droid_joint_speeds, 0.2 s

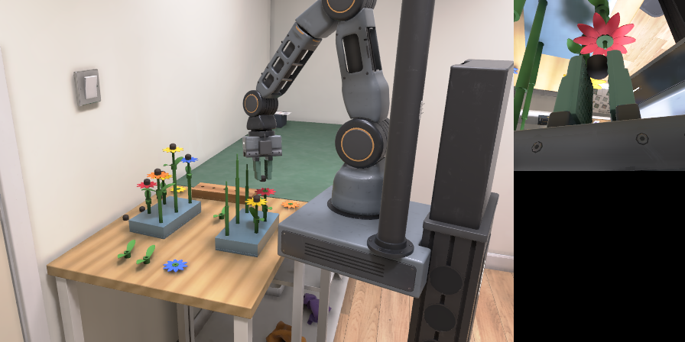R joints 1 5 139 12 45 36, 324 21 170, -14 15 -98, -72 -69 0, 17. Torso joints 534. Base. Camera -246 964 544, 50 -81 -31, -85 -53 1

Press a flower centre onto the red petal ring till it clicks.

[-0.03, 0.00, 0.00, 0.01, 0.00, 0.02, 1.00, 0.000, 0.000, 0.000, 0.00]
